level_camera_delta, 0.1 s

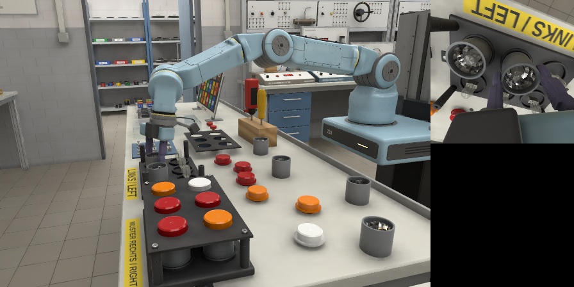R -151 272 798, -13 98 -13, -70 1 72, 49. Base. Camera 335, -1 28 96, 100 3 0

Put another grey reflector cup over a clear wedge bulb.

R501504499502500500491 B500500500
